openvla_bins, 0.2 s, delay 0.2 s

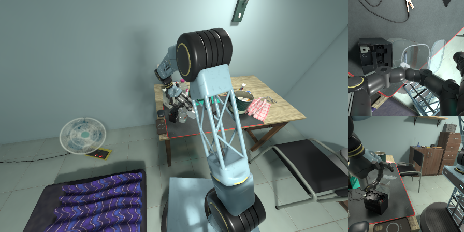R 46 -67 880, 42 74 52, 79 -2 -61, 0, tips 0 -12 158, 30 95 176, 0 6 160, -30 94 176. Base. Head 2 48. Camera 1496, 0 -67 -74

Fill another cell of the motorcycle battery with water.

125 127 129 128 128 128 0 128 128 128 128 128 128 128 128 128 128 128 128 128 128 128 128 128
